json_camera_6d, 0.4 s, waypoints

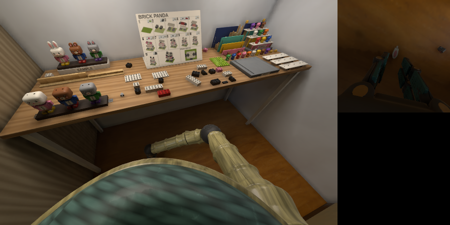R -146 438 1052, 1 64 77, -86 40 -32, 36. Base. Head 15 50. Camera 1157, 0 -64 -77
{"arm": {"position": [-0.146, 0.438, 1.052], "rotation": [0.514, 0.655, -0.554, -0.858, 0.401, -0.322], "gripper": 0.036}, "base": [0.000, 0.000, 0.000], "head": [0.263, 0.872]}

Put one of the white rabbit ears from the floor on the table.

{"arm": {"position": [-0.147, 0.466, 1.087], "rotation": [0.513, 0.656, -0.553, -0.858, 0.400, -0.321], "gripper": 0.036}, "base": [0.000, 0.000, -0.001], "head": [0.264, 0.872]}
